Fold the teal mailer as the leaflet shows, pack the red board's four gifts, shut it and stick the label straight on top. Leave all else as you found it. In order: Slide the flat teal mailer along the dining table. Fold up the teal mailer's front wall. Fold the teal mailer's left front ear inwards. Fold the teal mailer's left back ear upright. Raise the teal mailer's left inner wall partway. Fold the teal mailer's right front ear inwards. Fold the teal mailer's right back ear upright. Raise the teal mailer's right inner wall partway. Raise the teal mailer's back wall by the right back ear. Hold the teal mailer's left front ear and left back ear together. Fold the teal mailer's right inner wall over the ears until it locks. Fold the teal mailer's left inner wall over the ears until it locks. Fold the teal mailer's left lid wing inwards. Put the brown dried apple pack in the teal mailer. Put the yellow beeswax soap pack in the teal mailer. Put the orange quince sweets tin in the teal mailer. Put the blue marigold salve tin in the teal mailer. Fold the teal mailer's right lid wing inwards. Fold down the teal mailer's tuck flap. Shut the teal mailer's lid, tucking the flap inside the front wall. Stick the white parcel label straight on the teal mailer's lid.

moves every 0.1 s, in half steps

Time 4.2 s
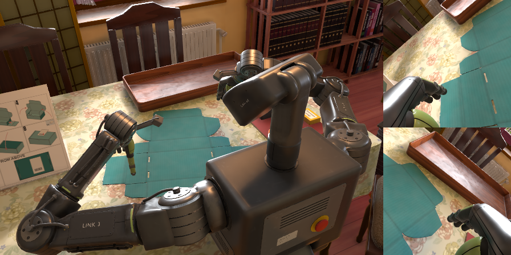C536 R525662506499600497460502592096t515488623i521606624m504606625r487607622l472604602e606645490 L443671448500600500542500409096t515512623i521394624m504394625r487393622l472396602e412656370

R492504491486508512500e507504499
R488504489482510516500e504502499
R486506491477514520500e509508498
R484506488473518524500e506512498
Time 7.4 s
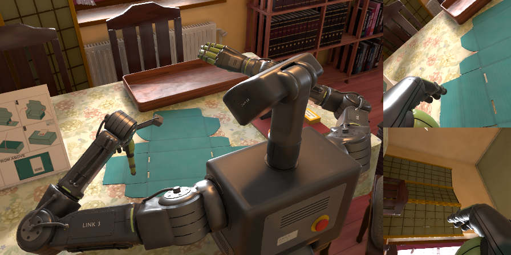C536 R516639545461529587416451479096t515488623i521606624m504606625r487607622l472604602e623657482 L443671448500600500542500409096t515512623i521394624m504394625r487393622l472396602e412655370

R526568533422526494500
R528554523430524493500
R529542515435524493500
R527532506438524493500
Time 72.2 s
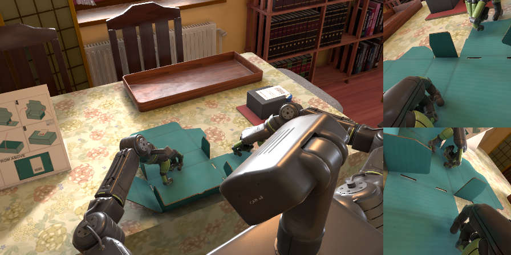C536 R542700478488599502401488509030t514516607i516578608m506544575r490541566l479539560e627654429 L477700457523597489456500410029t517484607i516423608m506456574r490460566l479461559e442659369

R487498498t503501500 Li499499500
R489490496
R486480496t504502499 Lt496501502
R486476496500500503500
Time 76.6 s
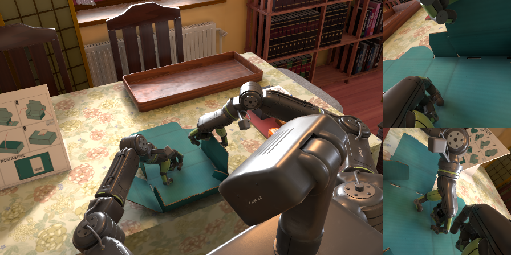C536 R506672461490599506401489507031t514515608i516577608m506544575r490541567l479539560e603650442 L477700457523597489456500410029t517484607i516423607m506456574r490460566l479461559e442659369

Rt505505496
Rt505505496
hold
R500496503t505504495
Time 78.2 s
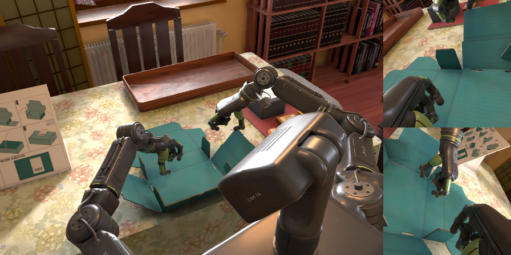C536 R520672480493600502400494493029t516517607i516577608m506544575r490540566l479539560e603649442 L477688456521597489452500412033t514487610i515420609m506456574r490460566l479461559e439653369

R416534534499470490500 L513494467511530509500t502499498
R422532529499472490500 L511496467509532511500
R451520517499482493500 L512496468509532511500
L513496467509532511500
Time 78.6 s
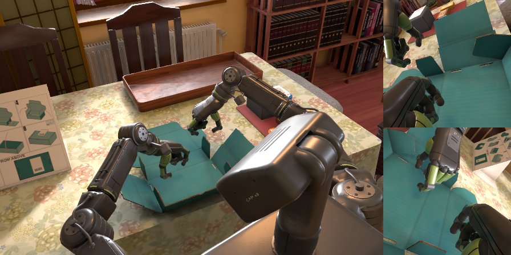C536 R505679486500600499403499475029t516517607i516577608m506544575r490540566l479539560e578648446 L479687451513599492436502424032t516486608i515421610m506456574r490460566l479461559e437654366

R502498499 L513496467509532511500
L513496467511532509500
L511498467511530509500
L508498469508528509500
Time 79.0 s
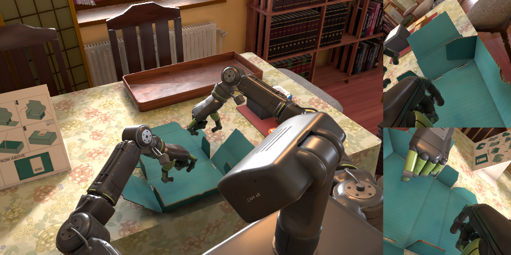C536 R505679487500600499403500474029t516517607i516577608m506544575r490540566l479539560e578648446 L482687444504600498419502441032t516485608i515421610m506456574r490460566l479461559e435655364

L504498480504518505500
L503498492501506502500
hold
hold
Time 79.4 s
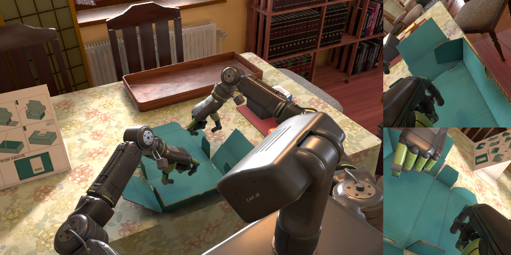C536 R504679487500600499403500474029t516517607i516577608m506544575r490540566l479539560e578648446 L483687441500600500413500450032t516486608i515421610m506456574r490460566l479461559e434655364

hold
hold
R502496496 L499496496
R502494493 L500496494
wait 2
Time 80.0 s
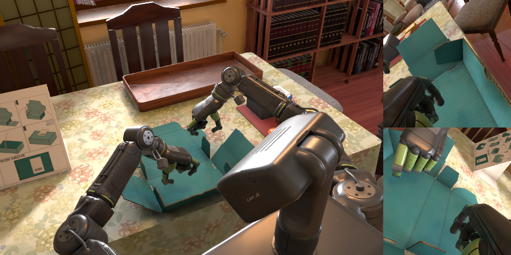C536 R505679486500600500403500474029t516517607i516577608m506544575r490540566l479539560e579648446 L483687441500600500413500450032t516486608i515421610m506456574r490460566l479461559e434655364

hold
Li500499500
Lt501503506i500495507m500500508
Lt502511513i502485514m499493528
Lt499520515i506478514m499467546
Lt499521509i506480507m500443541
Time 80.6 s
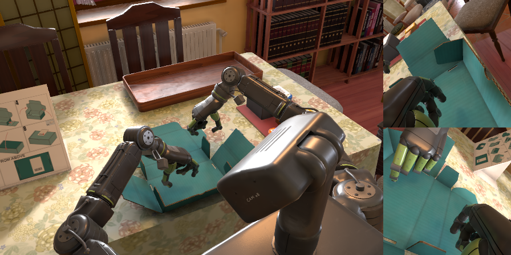C536 R505679486500600499403500474029t516517607i516577608m506544575r490540566l479539560e579648446 L483687441500600500413500450054t517496621i517405623m505450602r490460566l479461559e434655364

Lt499516502i504493502m501446523
Lt499508499i504497499m501466505
Li503499500m501486500
hold
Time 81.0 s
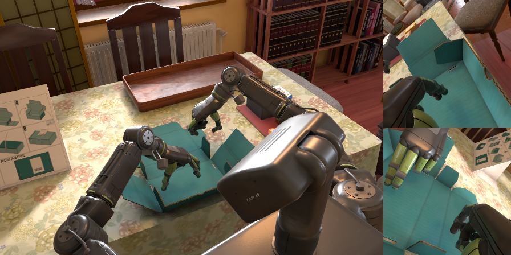C536 R505679486500600499403500474029t516517607i516577608m506544575r490540566l479539560e579648446 L483687441500600500413500450096t515512623i523396625m506397625r490460566l479461559e434655364

Lm500498500
R499504498497500500500 L506498498t500491501i500514501m500510500
R500520503489502496500 L524498500498502504500t500489501i500512501m500512500
R501534507482502495500 L535504501497502505500t500492501i500511500m500512500e517490517
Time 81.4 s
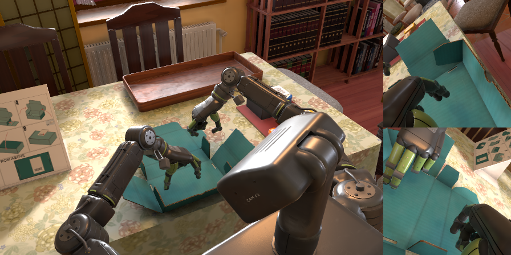C536 R505680486500600497403500474029t516517607i516577608m506544575r490540566l479539560e577649446 L484687441500600500413500450092t515508624i524402626m507399625r490460566l479461559e435655365

R501538507479502494500 L527520500498502504500t500495500m500505500e513498512
R500532503482502495500t501505500i501495500 L513534499t500497500i500501500m500501500
R496522498 L503538497500500500500t500490501i500504501m500503500r500500499l500500499
R495514494i501495500 L502534496t500497500i500501500m500501500r499500500l500501500
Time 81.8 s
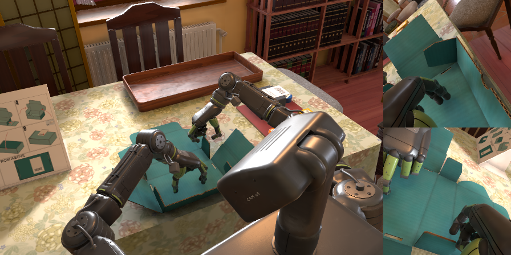C536 R505688487504599483403500476024t516520607i517574608m506544575r490540566l479539560e569649445 L489694441497600498413497451076t515499624i524408625m507407625r490460566l479461559e437657366

R495510494500500500500t500503500i500495500 L500530497i500499500m500501500r500500501
R496508495i500495500 L499528496r500500501
R497508497i500495500 L497534497t500502500l501500500
Rt501502500i501495500 L497538497t500501500
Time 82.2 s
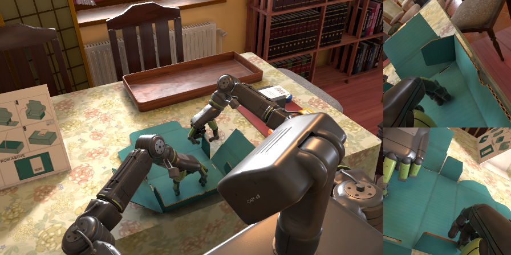C536 R504690487504599483403500476018t516523607i517568608m506544573r490540566l479539560e568650445 L490695441500600501413500451073t515498624i524411625m507409625r490460566l478461559e437659365

Rt501503500i501495500m500500501 L497538497i500496500
Rt501504500i501495500 Li500495500
Rt500504500i500495500 Lm499497501
R502504499t500504500i500495500 Li499494499
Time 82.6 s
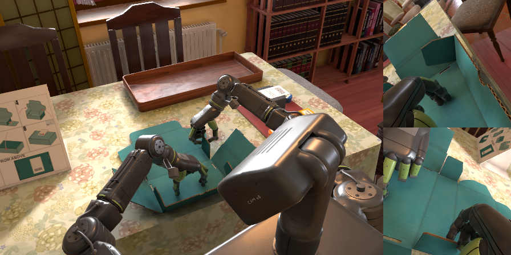C536 R504690487504599483403500476011t517527607i518562608m506544573r490540566l479539560e568650445 L490695441500600501413500451073t515498624i524411625m507410625r490460566l479461559e437659365

Rt500503500i500495500 Li499493500m499496502
Rt500503500i501495500
Rt500504500i501495500 Li500492500
Rt500504500i501495500 Lm499495502
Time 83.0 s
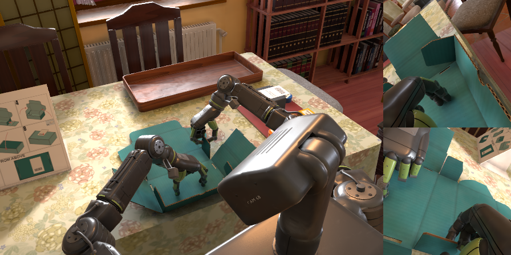C536 R504690487504599483403500476005t517531607i519557608m506543573r490540566l479539560e568650445 L490695441500600501413501452073t515498624i524411626m506410625r490460566l479461559e437659365

Rt500504500i500495500 Li500491499
Rt500504500i500496500
Rt500504500i500500499 Li500492499
Rt500504499i500500499 Li500503500m499493502
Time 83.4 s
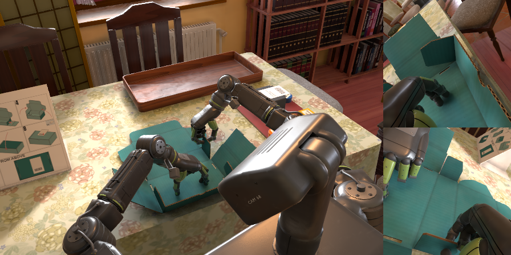C536 R504690487504598483403500476000t517536607i519554609m506543573r490540566l479539560e568650445 L490695442499600501413500452078t515500624i524402625m506411624r490460566l479461559e437659366

Rt500504499 Li500506500
Rt500504500 Lm499491503
Rt500500499i500498499 Lt500498501i500505501
Rt501504497i501495497m500500499r500500498l500500498 Lm499490503
R502502496500496500500t501507495i502491495m500500497r500500497l501500497 L495538497t500497501i500504501m499489503
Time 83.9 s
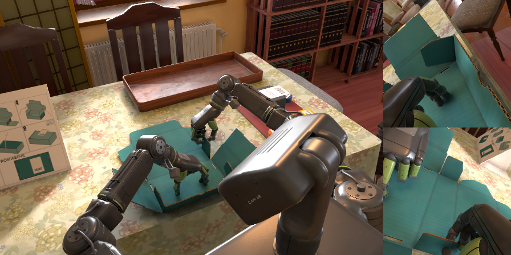C536 R504690487504598483403500476000t517538606i519554608m506543572r490540566l479539560e568650445 L490695442499600501413500451076t515500625i524406625m506411624r490460566l479461559e437659366

R503496492500490500500t501509495i502490494m500500497 L495542497t500497500i500505500m499488503
R505490485502486499500m500500497r500500497l501501497 L497546497t500498500i500503500m500495502
R507486478506482500500t502509495m500500497r500500497 Lt500493500i500504500m500499501r500499498l500500499
R512486474511482504500m500500497l500500498e546502504 Lt500489501i500505501m500501501r500500497l500500497
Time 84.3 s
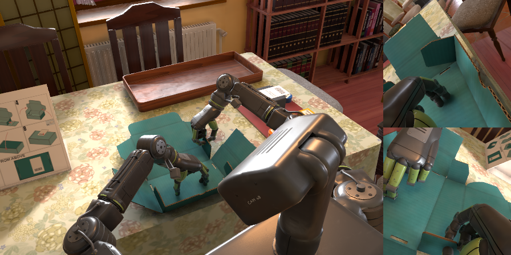C536 R505688484505599486406500467000t517539605i521553608m506544568r491540562l479540556e569650445 L490695442500600501413500451076t515501624i524407625m507413624r490460566l479461559e438659366

R513486470524490509500m500500497r500500497l500500498 Lt500490501m500499501l501500497
R514488464530496513500 Lt500492501i499503501m500498501r500500497
R515492460534498515500i500490494m500500497r499500497l500501498 Lt500493500r500500497l500499498
R515496460534500515500 Lt500494500i499502500m499497501r500499498
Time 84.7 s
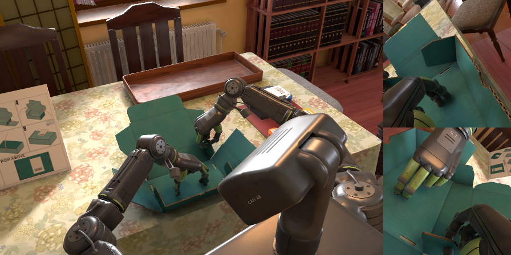C536 R507686478498600507407500463000t517539605i521553608m506544565r491540559l479540554e588653445 L490695442500600501413500451076t515501624i524408625m507413624r490460562l479461556e438659366

R514502458534500515500m500501498r500501498l500501498 Lt500495500
R514508458534498515500 Lt500495501r500499501l500500501
R514514458534498515500 Lm500497502
R514518461534500515500t503509495m500501499r499501499l500501499 Lt500496501i500502501r500500502l500500502
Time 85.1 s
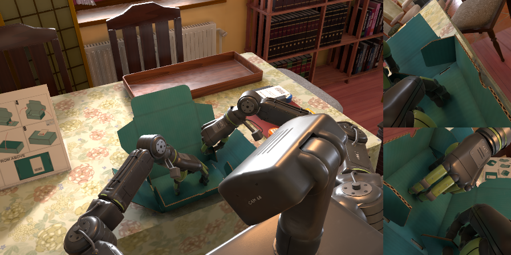C536 R510687471487593533407500463000t517539606i520553608m506545563r491541557l478541552e604656441 L490696442500600501413500451076t515501624i524408625m506413624r490459562l479460556e438659366

R514524464534500515500 Lm500496502
R510526470529498512500 Lr500500502
R504526480r500502499 Ll500500501
R501522492
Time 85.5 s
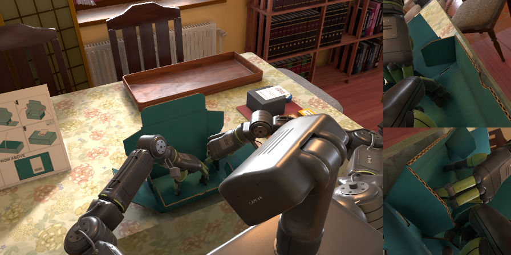C536 R512691467480584551407500463000t517539606i520553608m506545562r490541556l478542551e614658436 L491695442500600501413500451076t515501624i524408625m506413624r490459564l478460557e438659366

R499522498
R499524498
R499520498499500498500
Lm500496501l501501501
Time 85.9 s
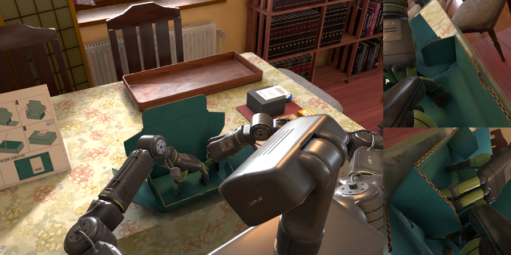C536 R512692466479583551407500463000t517539605i520552607m506546562r490543556l478542551e615659435 L490695442500600501413500451076t514501624i524408625m506413624r490459564l478460558e438659366

R500516500
hold
L495534497i500501500
L495508497t501497500i500500501m500495501r500501501
L495476497t501499500i500500501m500495501l500500501
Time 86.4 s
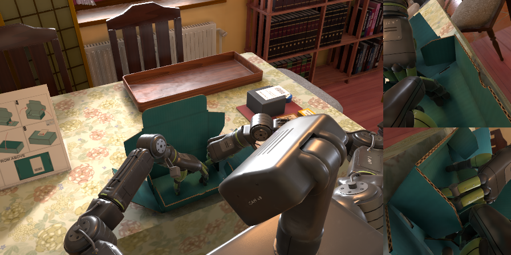C536 R512692466479583551407499463000t517538605i520552607m506546562r490543556l478542551e615659435 L490695441498600499413498451075t515498624i524407625m506410624r491460565l479461559e438659366

L497444497t500501500m500495501r500500501
L499422498t500491500i500510500m500512501e498450510
L497428497t500488500m500512500
L491440492i500510499m500512500
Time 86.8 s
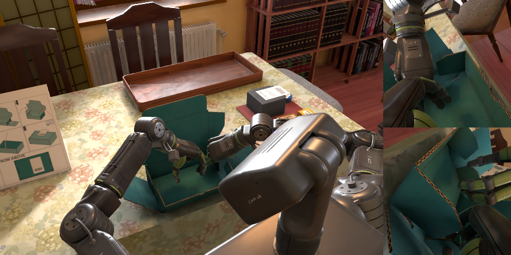C536 R512692466479583551407499463000t517538605i520552607m506546562r490543556l478542551e615659435 L489680441497600499413497451058t515490624i524416626m506418625r491460566l479461560e437651368

L480452483503496500500t500489500i500510500m500512500
L466462474507492502500t500490500i500512500m500512500
Rt504510496i501491495 L458474468510486502500t500490500i500512500m500505500
L457482463511484501500t500496500i500506500m500504500
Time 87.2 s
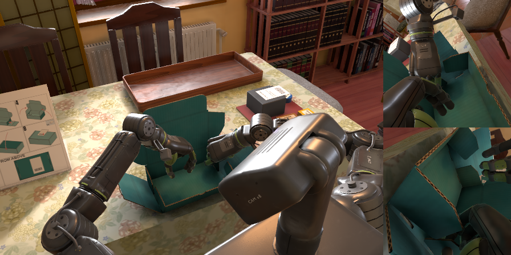C536 R512692466479583551407499463000t517538605i520552607m506546561r490543556l478542551e615659435 L483673436496600503416498446037t515480624i524427626m506429625r491459566l479461560e431648362

L456488462511484501500t500497500i500503500m500502500
L456492462513484502500t500501500m500501500
L457492463513484502500t500494499i500504499m500503499l500500499
L456490465511484501500t500498500i500502500m500501500l500499500e462500438
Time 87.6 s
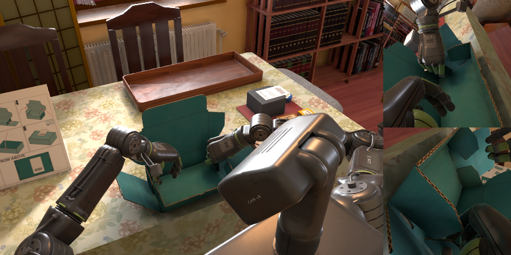C536 R511692466479583551407499463000t518538606i519552607m506546561r490543556l478542551e615659435 L473671427493599513424504435030t515476624i524432625m506431625r491459566l479461559e421649349

L456490465511484501500t500492499i500504499m500504499r499500499l500500499
L464492468510488502500t500501500i500498500m500499500r499500500l500500501
L480496483t500501500i500498500
Lr500500501
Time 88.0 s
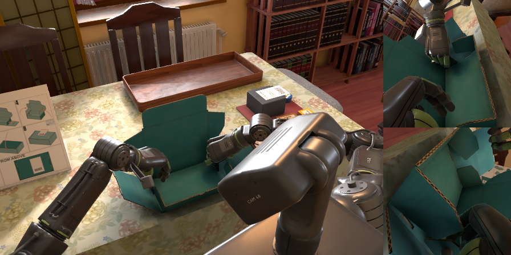C536 R511692466479583551407500463000t518538606i519552607m506546561r490543556l478542551e615658435 L467669422492598519429507430028t515475624i524432625m506431625r490460565l479461560e415649339

L500500503500500500500
L501500502
hold
Rt503511495i502492496 L497512503
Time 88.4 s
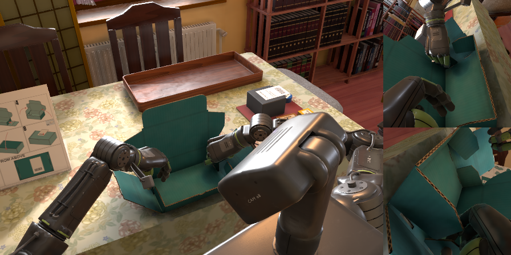C536 R511692466479583551407500463000t518538606i519552607m506546561r490543556l478542551e615658435 L467670423492598519429507430030t515475624i524431625m506430625r490460566l479461560e415649339

L494544511
L492566515
L493564514
L496542511
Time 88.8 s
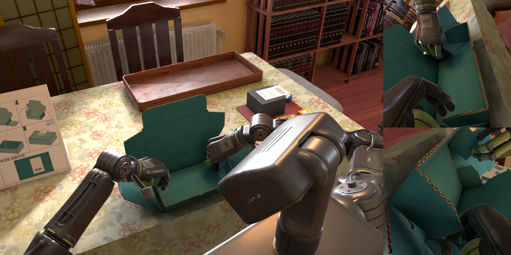C536 R511692466479583551407500463000t518538606i519552607m506546561r490543556l478542551e615658435 L465682425492598518429507430030t515475624i524431625m506430625r490460566l479461560e416655338

L498520504
L498504501
hold
Lt500495500i500504500m500504500
hold
